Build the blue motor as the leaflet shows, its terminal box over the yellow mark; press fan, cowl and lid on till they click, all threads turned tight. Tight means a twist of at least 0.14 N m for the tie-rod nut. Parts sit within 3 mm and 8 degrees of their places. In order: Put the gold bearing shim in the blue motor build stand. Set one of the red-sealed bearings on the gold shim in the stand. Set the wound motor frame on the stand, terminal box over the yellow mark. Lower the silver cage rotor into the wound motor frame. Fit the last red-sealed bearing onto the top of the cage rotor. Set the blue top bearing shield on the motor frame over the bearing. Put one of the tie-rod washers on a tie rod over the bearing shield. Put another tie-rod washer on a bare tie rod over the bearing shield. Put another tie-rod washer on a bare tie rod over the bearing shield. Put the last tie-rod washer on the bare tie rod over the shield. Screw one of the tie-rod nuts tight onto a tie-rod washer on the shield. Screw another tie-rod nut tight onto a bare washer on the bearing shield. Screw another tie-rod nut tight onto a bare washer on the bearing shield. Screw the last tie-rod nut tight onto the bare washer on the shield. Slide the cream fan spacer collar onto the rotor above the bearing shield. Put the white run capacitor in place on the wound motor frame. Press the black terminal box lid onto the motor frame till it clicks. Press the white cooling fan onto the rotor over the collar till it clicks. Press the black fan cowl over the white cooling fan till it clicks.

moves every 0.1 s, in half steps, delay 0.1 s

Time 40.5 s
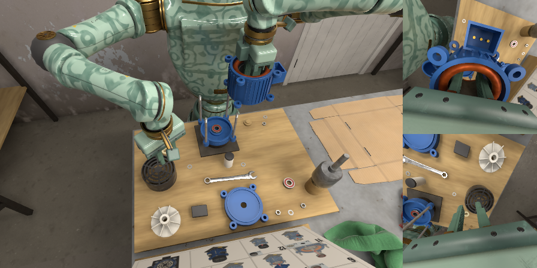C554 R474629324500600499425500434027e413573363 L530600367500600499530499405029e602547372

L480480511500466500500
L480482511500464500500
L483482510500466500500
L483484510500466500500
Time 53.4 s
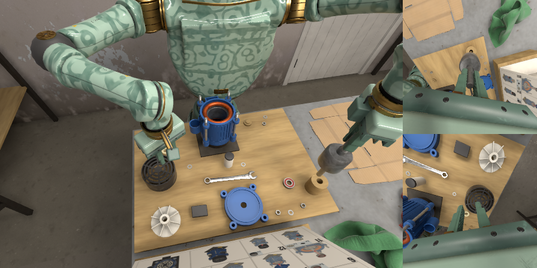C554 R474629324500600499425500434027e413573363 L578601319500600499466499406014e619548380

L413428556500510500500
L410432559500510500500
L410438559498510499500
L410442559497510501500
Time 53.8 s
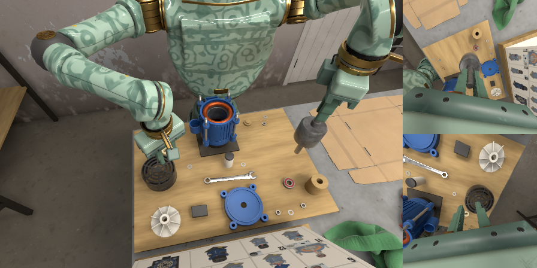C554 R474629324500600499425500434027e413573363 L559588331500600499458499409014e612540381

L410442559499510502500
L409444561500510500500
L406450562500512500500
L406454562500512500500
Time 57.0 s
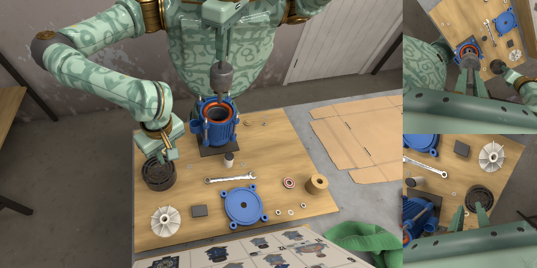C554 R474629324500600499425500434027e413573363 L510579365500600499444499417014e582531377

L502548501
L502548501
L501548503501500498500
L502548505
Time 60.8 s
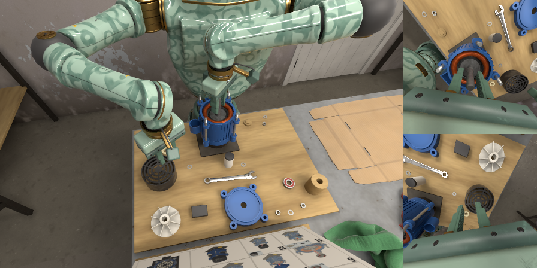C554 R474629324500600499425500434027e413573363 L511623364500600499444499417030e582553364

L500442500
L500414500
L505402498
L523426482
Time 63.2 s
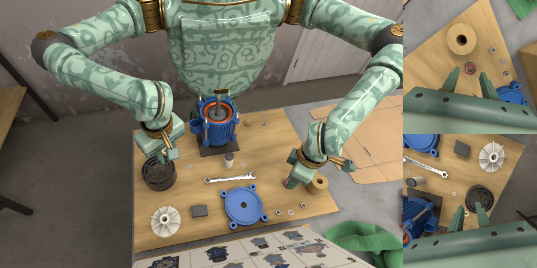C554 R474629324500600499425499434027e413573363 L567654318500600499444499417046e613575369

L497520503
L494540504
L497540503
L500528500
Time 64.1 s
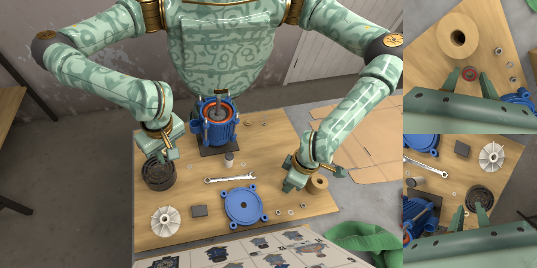C554 R474629324500600499425500434027e413573363 L566662318500600499444499417046e612580368

L502498501500500500465
L500498500
hold
hold
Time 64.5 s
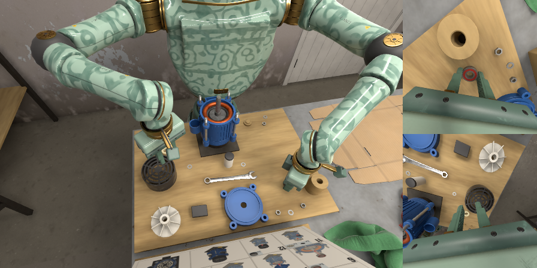C554 R474629324500600499425500434027e413573363 L566662318500600499444499417033e612579368

hold
L496472505
L486442512
L470420524
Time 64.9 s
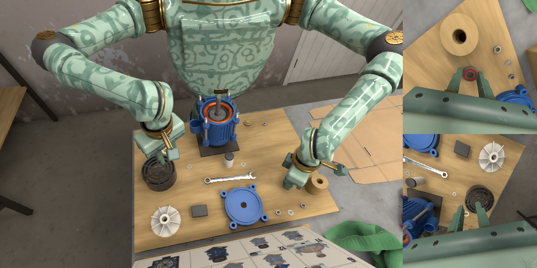C554 R474629324500600499425500434027e413573363 L565656319500600499444499417033e613576368

L453408539
L443406547
L436410553
L430416557
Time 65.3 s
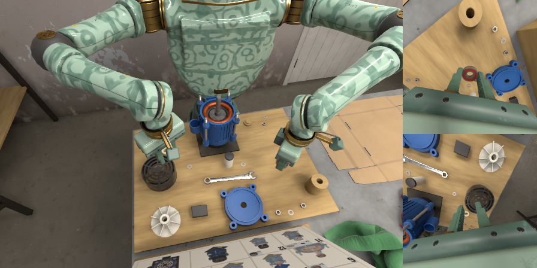C554 R474629324500600499425500434027e413573363 L553637329500600498444499417033e611564369

L427418558
L427422560
L426424562
L423428563
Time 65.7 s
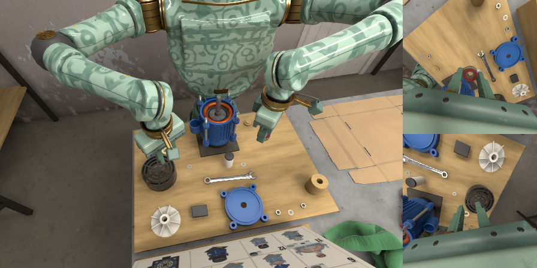C554 R474629324500600499425500434027e413573363 L537620342500600499444499417033e604554369

L423432563
L421436564
L423446563
L439470550
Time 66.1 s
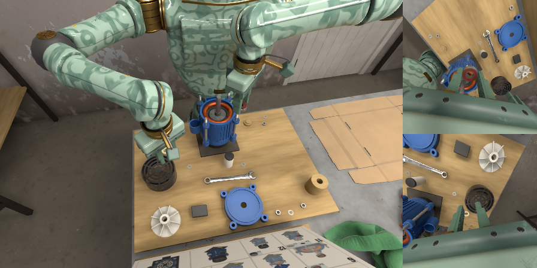C554 R474629324500600499425500434027e413573363 L521606356501600499444499417033e592545369

L459492535
L480502517
hold
hold
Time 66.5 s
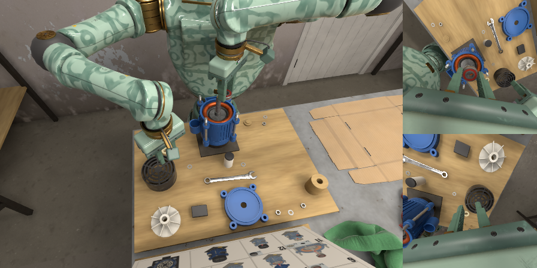C554 R474629324500600499425500434027e413573363 L515606361500600499444499417033e587545368

hold
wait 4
L483504514
L469510526
L475516522500500500500
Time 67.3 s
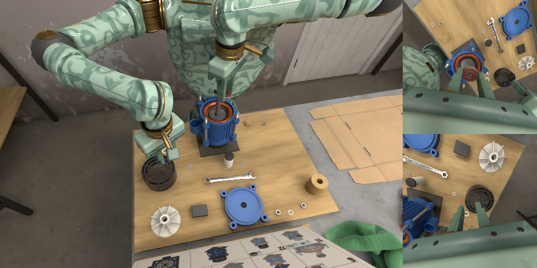C554 R474629324500600499425499434027e413573363 L512607363500600499444499417033e584545368

L489520511
L498522504
L502524501
L502526501
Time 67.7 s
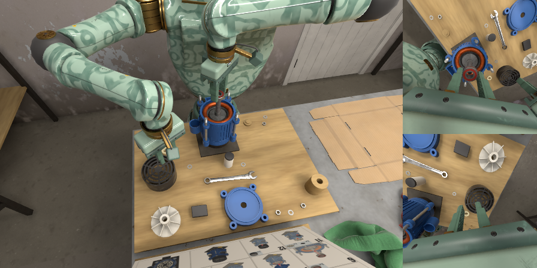C554 R474629324500600499425499434027e413573363 L510611364500600499444499417033e582548366

L499528502
L499528502
L500528500
L502528501
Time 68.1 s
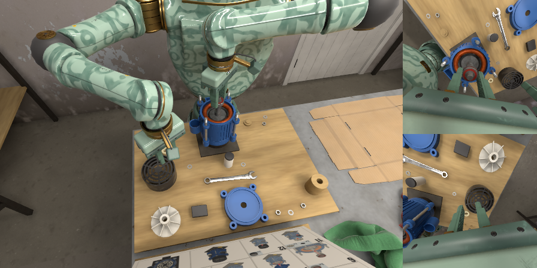C554 R474629324500600499425500434027e413573363 L510617364500600499444499417033e582551365

L501528503
L499526502
L499524502
L502518501
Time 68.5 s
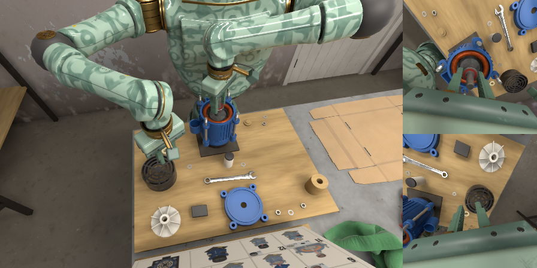C554 R474629324500600499425500434027e413573363 L510624364500600499444499417033e582555364

L502514501
L499508502
hold
hold
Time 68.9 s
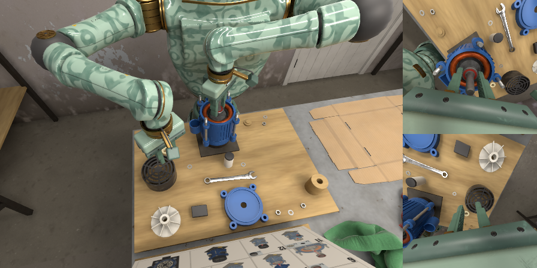C554 R474629324500600499425499434027e413573363 L510625364500600499444499417033e581555363

L500508500500500500510
L500508500500500500509
hold
L499500502
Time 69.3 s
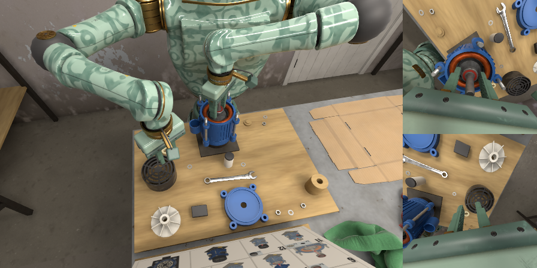C554 R474629324500600499425500434027e413573363 L510627364500600499444499417042e581556363

L501496503
L501480503
L500466500
L500474500
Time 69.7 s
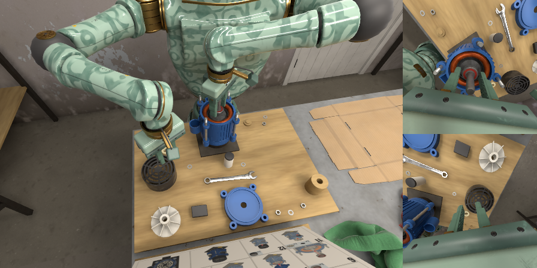C554 R474629324500600499425500434027e413573363 L510623364500600499444499417042e582554364

hold
hold
hold
L499498502
L499498502500500500477
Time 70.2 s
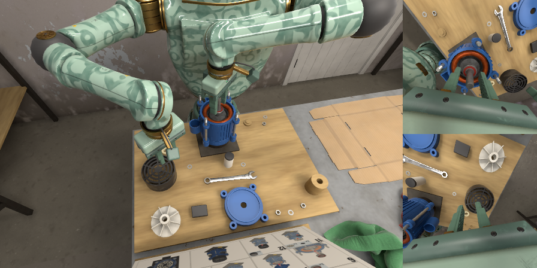C554 R474629324500600499425500434027e413573363 L510622364500600499444499417042e582553364

hold
hold
hold
L499502502
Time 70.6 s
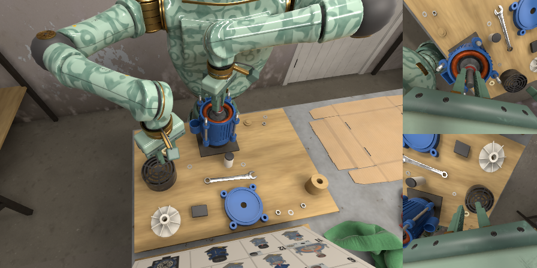C554 R474629324500600499425500434027e413573363 L510622364500600499444499417019e582553364

L499510502
L502518501
L502520501
L502524501
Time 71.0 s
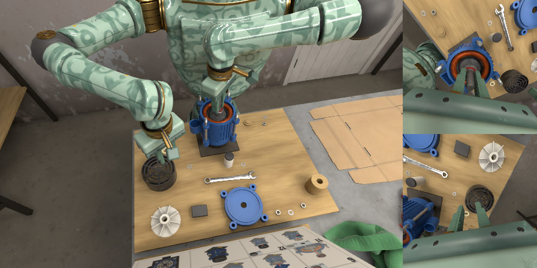C554 R474629324500600499425499434027e413573363 L510623364500600499444499417019e582554364

L500526500
hold
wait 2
L502500501
L502468501
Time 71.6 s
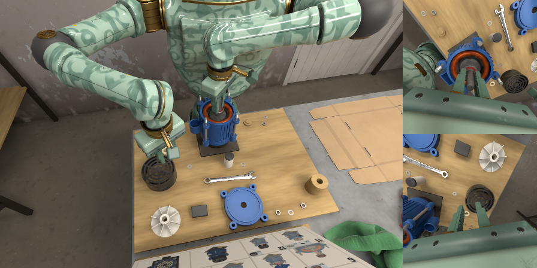C554 R474629324500600499425499434027e413573363 L510623364500600499444499417019e581554364

L500422500
L500394500
L503402488500504500500
L508428471500510500518
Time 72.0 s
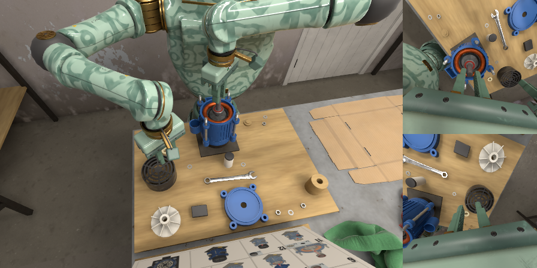C554 R474629324500600499425499434027e413573363 L511607364500600499444499417019e583544368

L516474442500520500500
L524516419500528500520
L527548407500530500500
L527564407500530500513
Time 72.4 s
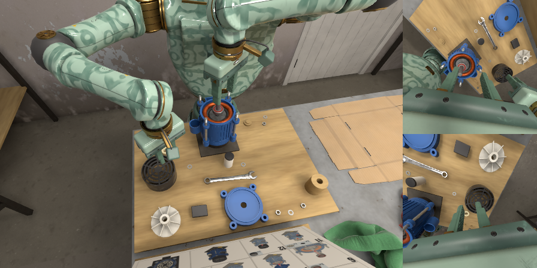C554 R474629324500600499425499434027e413573363 L514604350500600499431499427051e585546368

L527572411498530499500
L526576413498530499512
L525580415498530499500
L524582417498528499512
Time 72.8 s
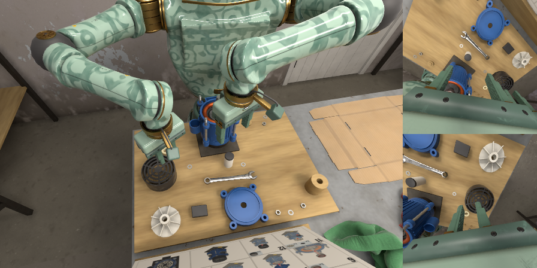C554 R474629324500600499425499434027e413573363 L521621328500600500415500447076e583557363

L524584419497526501500
L523584421497528501511
L523584421498528499500
L521582424498526499506
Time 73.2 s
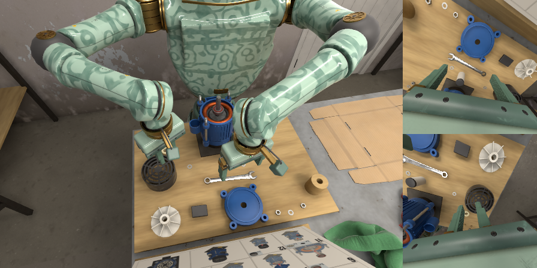C554 R474629324500600499425499434027e413573363 L525637312500600500407500464099e577570360

L517568440496520498500
L511548459496514500500
L505524478497508501500
L501508492
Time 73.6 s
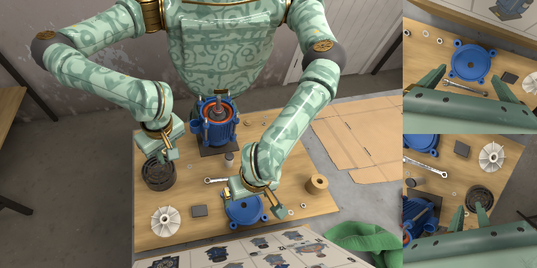C554 R474629324500600499425499434027e413573363 L528650300500600499403500476105e569581359

hold
hold
L499500502
hold
hold
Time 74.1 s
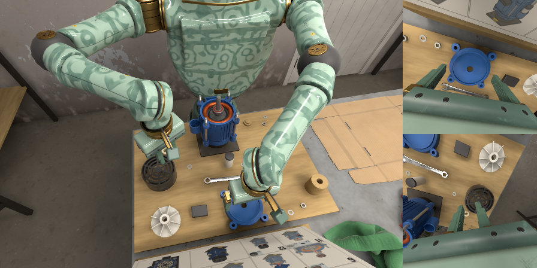C554 R474629324500600499425500434027e413573363 L528651300500600499403500477105e568581359

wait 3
L498520506
L496538509
L495538507
L499526502
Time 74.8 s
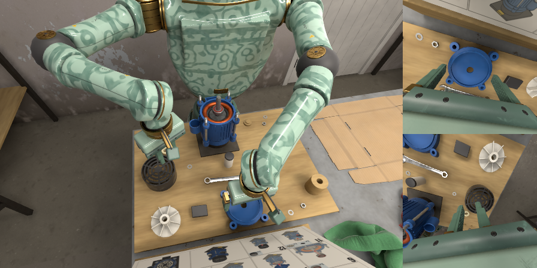C554 R474629324500600499425500434027e413573363 L528656301500600499403500477105e568584360

L500514500
hold
hold
hold
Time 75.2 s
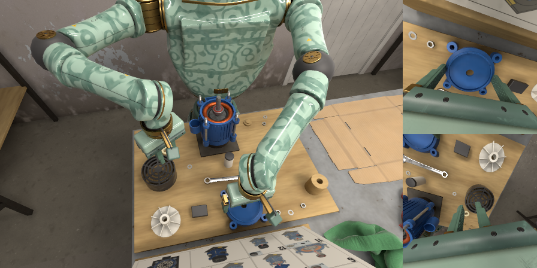C554 R474629324500600499425499434027e413573363 L528658301500600499403500477105e567586360

L500502500500502500481
hold
hold
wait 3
L499478502
